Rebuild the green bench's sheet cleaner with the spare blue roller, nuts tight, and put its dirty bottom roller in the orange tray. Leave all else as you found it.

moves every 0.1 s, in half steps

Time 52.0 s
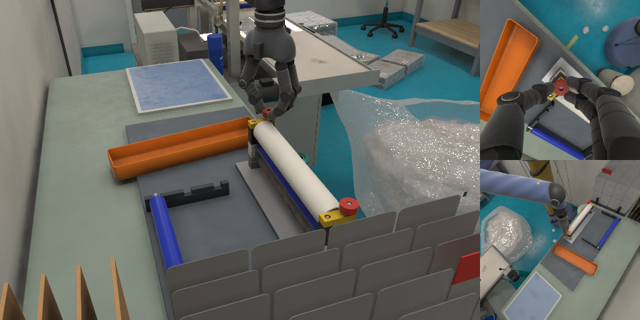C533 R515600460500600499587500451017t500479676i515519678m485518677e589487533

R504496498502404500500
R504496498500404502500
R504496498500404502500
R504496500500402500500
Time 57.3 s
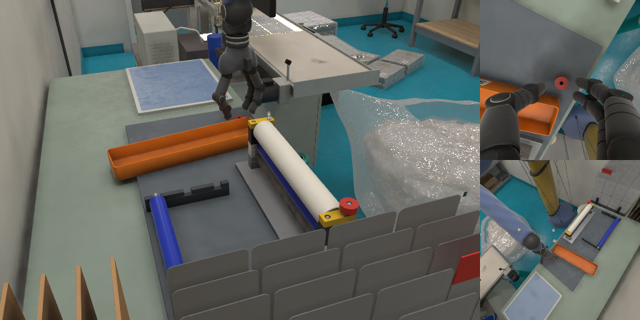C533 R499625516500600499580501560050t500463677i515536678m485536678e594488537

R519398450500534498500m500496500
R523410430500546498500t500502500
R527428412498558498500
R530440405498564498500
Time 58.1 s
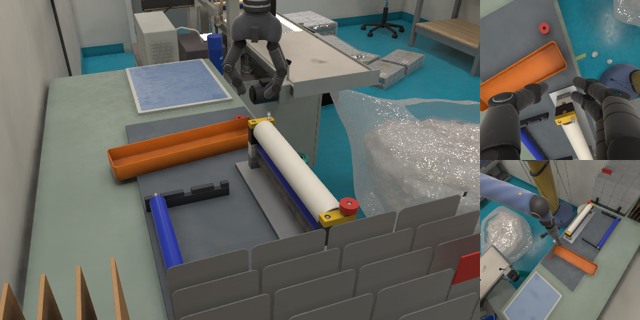C533 R510598481499600500598501481042t500467677i515532678m485532678e597484539

R535478393498570498500
R537482393498572498500
R537484395498572498500e459508472
R535486395498570498500e457506469
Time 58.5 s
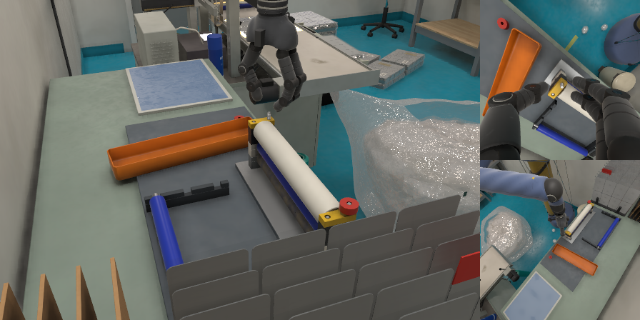C533 R517595459499600500575500434042t500467677i515532678m485532678e590486535

R535486393500572498500
R537490395500572498500
R537490393498572498500
R537490395498572498500
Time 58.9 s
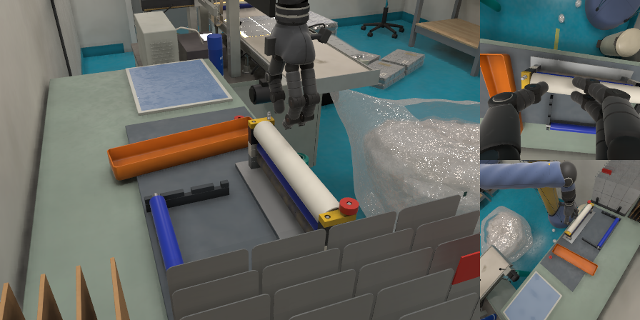C533 R524593437499600500532500405042t500467677i515532678m485532678e580489526

R535490397500570498500
R535490399500570498500e446506444
R535490399498570500500e448492444
R537488395498570500500e443488434
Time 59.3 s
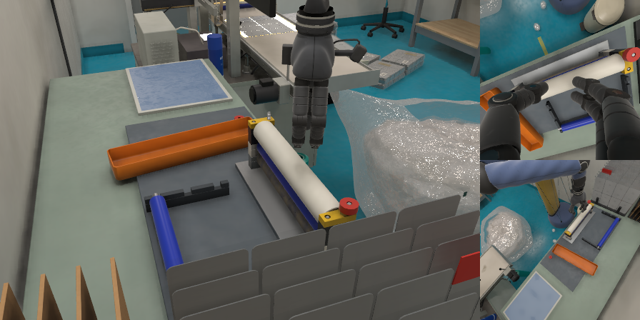C533 R530592418500600500487500401042t500467677i515532678m485532678e568490513

R537490397500570498500e441492427
R537490397500570498500e442480423
R535494395498572500500e442466418
R535502399498570500500e445456416
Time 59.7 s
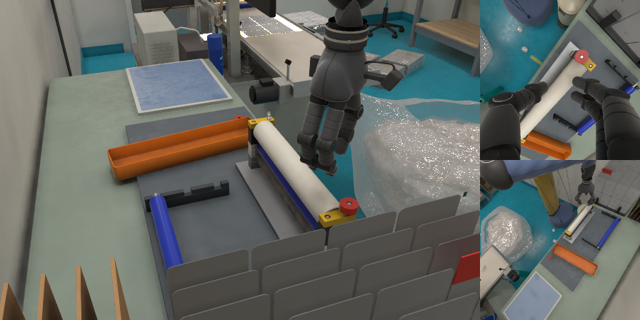C533 R537591396500600500439500421042t500467677i515532678m485532678e555485496

R532514409498562500500
R524534440500542500500
R513542473500522500500
R505536494
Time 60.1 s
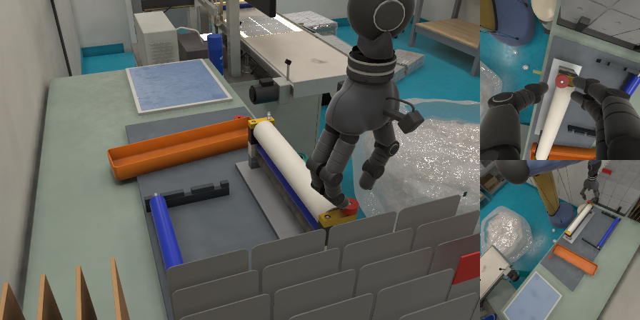C533 R542596380499600501414500449042t500467677i515532678m485532678e547485482

R504522498
Re498460496
R504500498
Re496452498
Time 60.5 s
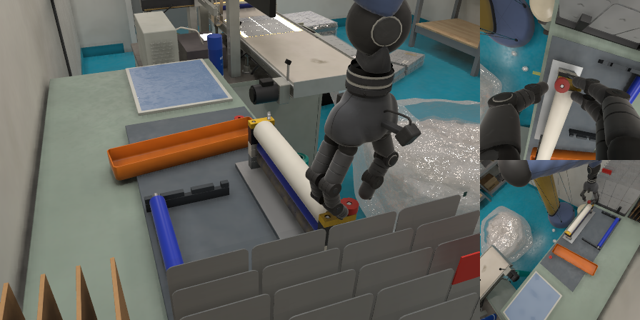C533 R543600380500600500413500450042t500467677i515532678m485532678e547487482

Re496452498
Re498452496
Re498452496
Rt500505500i500495500m500495500
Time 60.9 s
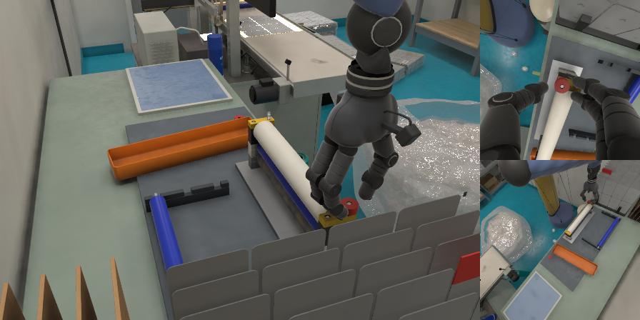C533 R543600380500600500413500450042t500467677i515532678m485532678e547487482

R502500496500498500500t500512500i500488500m500488500e500498500
R501500492500494500500t500512500m500488500e497488494
R501500492500494500500t500504500i500497500m500497500e497484494
R502498496500494500500t500504499i500497499m500497499e500484502
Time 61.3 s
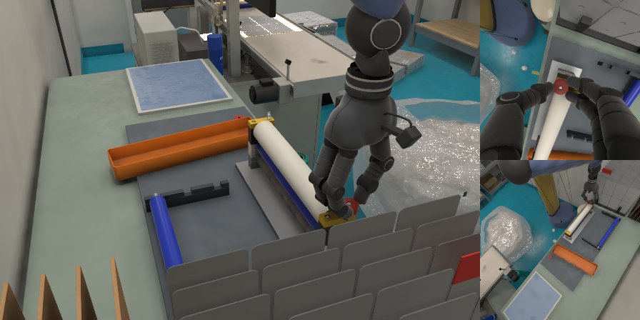C533 R542601379500600500415500448022t500477677i515522678m485521678e546484480

R502498500498494500500t500508497i500495498m500495498e502484504
R502496500500492500500t500512495i500492497m500491497e500484502
R502496498500488500500i500493498e498482502
R500496498500480500500t500511496i500493498
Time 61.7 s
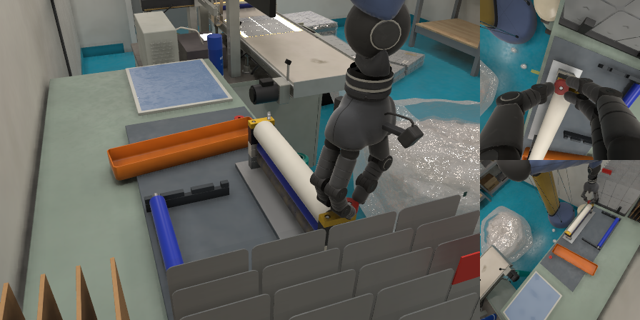C533 R543601379500600500418500442017t500479676i515519677m485519677e546481479

R500496498500460500500e500484502
R500496498500440500500
R500496498500422502500
R500496500500410502500i500495499e502496502
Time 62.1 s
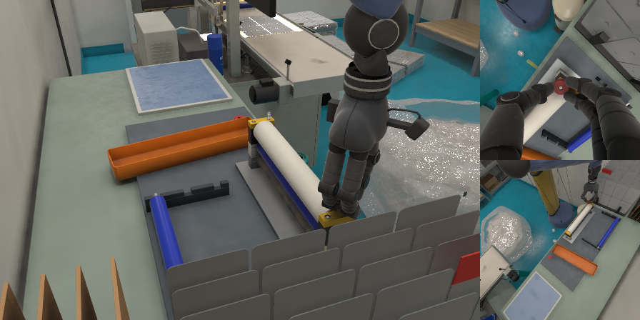C533 R542601379500600500448500415017t500479676i515518677m485518677e546478479

R500496500500404500500
R500496498500402500500e500488500
R500496498500402502500
R500496498500402502500
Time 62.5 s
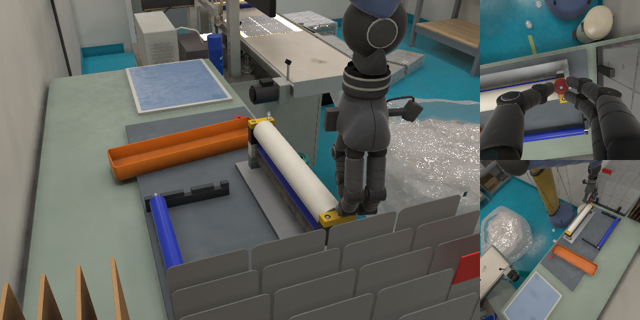C533 R542601379500600500507500400016t500480676i515519677m485518677e546476478

R502498498500404500500i500493498m500494498e500492500
R502498496500404500500
R502498496500404502500
R502498498500404502500e500492498
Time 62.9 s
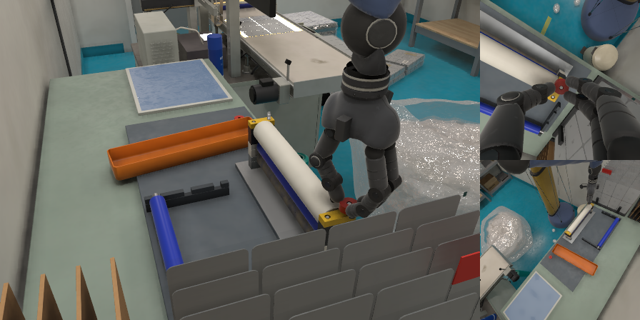C533 R542601379500600500576500435016t500480676i515519677m485518677e545474478

R502498498500404500500
R504498498500404500500
R504498498500408500500e500490500
R504498498500408502500e502504504
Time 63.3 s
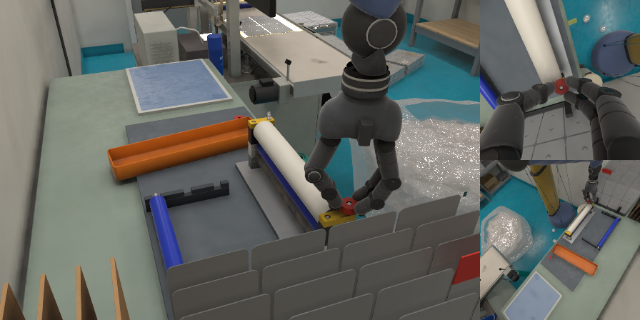C533 R542601378500600500600500500016t500480676i515519677m485518677e545471476

R504498498500406502500
R504498500500406500500
R504498500500404500500e500492498
R504498500500404500500
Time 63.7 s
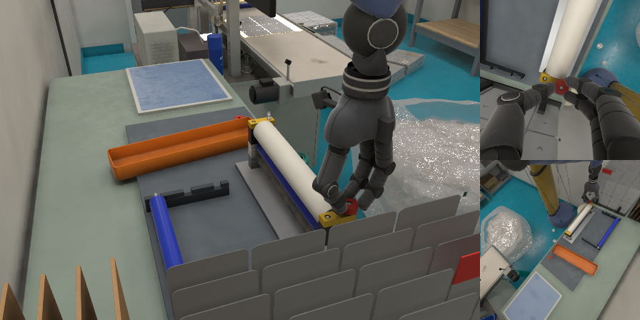C533 R542601378500600500582500557016t500480676i515519677m485518677e545471476

R504498500500404502500
R504498500500404502500e500488498
R504498500500404500500
R502498500500404500500
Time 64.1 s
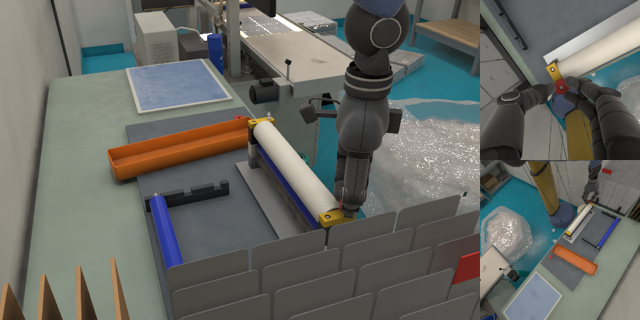C533 R542600378500600499516501599015t500480676i515518677m485518677e545469475

R502498502500404500500
R502498502500404502500e501488494
R502498500500406502500
R502498500500404502500
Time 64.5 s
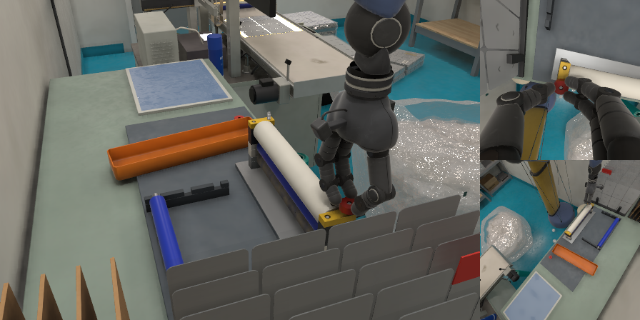C533 R542600378500600499448501586015t500480676i515518677m485517677e545466474

R502498502502402500500
R502498502502412500500e499488494
R502498500500426500500
R500498500500446502500
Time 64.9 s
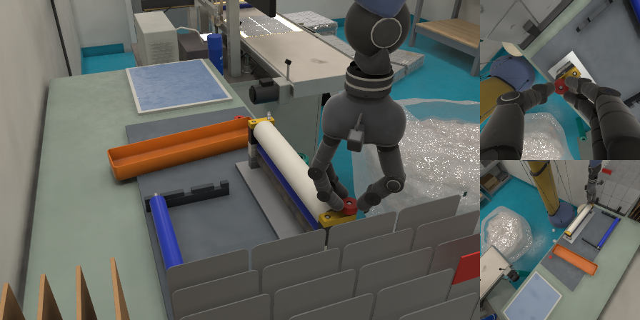C533 R543600378501600500407501537015t500480676i515518677m485517677e544464473

R500498500500474502500
hold
hold
Rt500508498m500496499
R500500498500506500500t500503499i500498499m500498499
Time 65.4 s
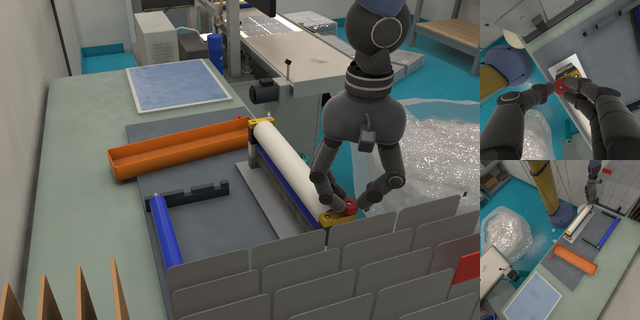C533 R543600378500600499403500525015t500480676i515518677m485517677e544464473

R500500498500508500500t500499500i500501500m500501500
R500500498500514502500t500498500i500502500m500502500
R500500498500530502500t500497500i500504500m500504500
R502500498500550500500t500497499i500505500m500505500e500506500
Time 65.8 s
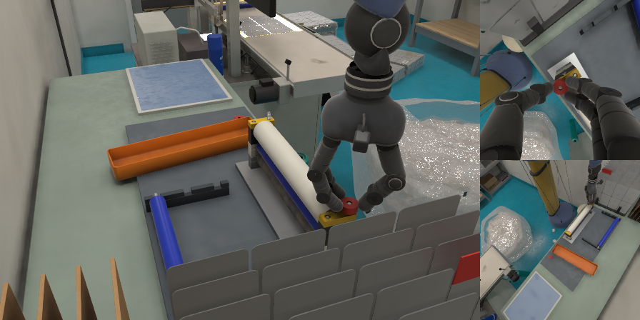C533 R542601378500600499407500537021t500476676i515520677m485519677e544465474

R502498498500574500500
R502496496500590500500m500502500
R502496498500596500500e503516510
R502496500500596500500t500499501i500502501m500501501
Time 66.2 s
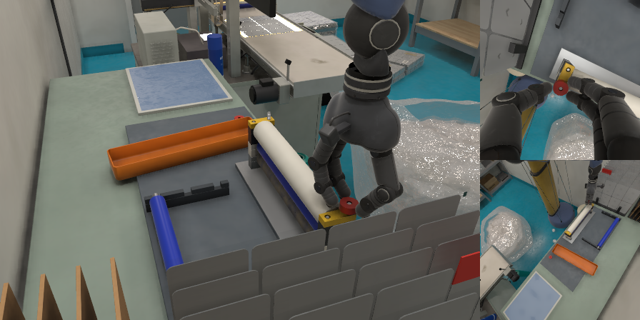C533 R542601378500600499445501583026t500474675i515523677m485523677e544467474

R502496498500596500500m500502501
R502498498500598500500t500499501m500502501e501514506
R502498498500598500500i500501500m500502500
R502498498502598500500i500501500
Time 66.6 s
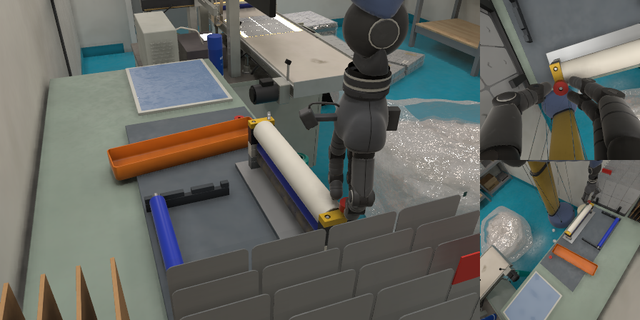C533 R542601378500600499504501600029t500473676i515525678m485525678e545469475

R502498500502596500500m500501500e500512502
R502496498500596500500
R502496498500596500500
R504498500500598500500e503514510
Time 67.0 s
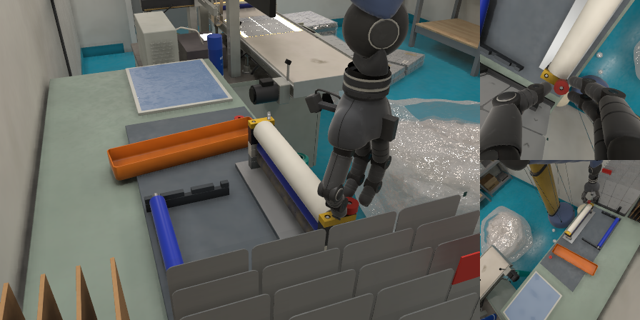C533 R542601378500600500575500566030t500473676i515526678m485526678e545472476

R502498500500598500500
R502498500500596500500e503508510
R502498500500596500500
R504496500500596500500
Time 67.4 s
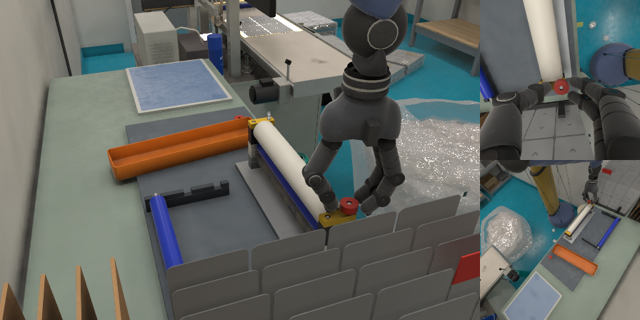C533 R542601378500600499599500510030t500473676i515526678m485526678e545474477

R504496500500598500500e503512508
R504498500500596500500
R504498500500598500500
R504498500500596498500e503514506
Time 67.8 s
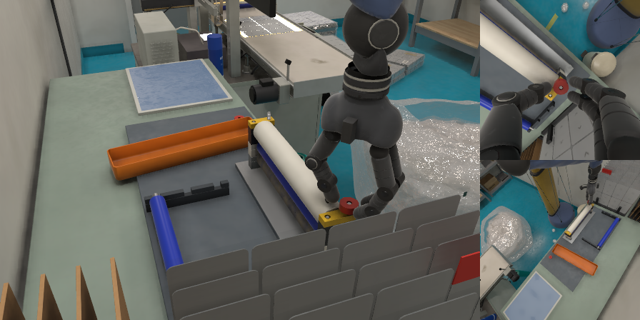C533 R542601379500600499581500442030t500473676i515526678m485526678e546476478

R504496500500596498500
R504496498500596500500
R504498498500596500500e503510506
R504498498500596500500
